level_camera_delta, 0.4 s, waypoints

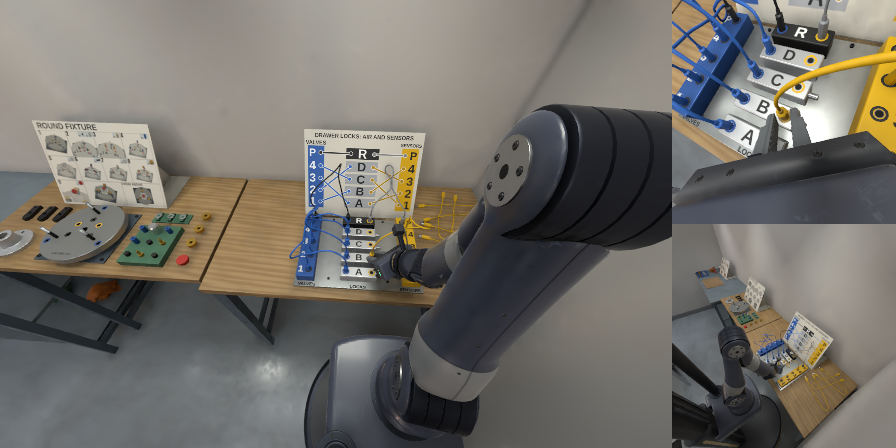R 116 603 359, -38 74 56, 83 0 56, 20. Base. Camera 662, 0 78 63, 100 0 0

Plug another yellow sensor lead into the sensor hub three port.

R502488497500500499500 B500500500
